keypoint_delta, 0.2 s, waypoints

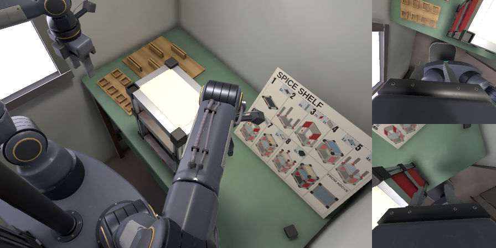R 77 674 342, 4 100 1, 19 0 -98, 52. L -287 600 563, 0 100 0, 81 0 -59, 48. Base. Camera 1746, 0 85 53, 100 0 0

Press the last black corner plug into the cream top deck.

R528527484519499500495500498 L500500500 B500500500
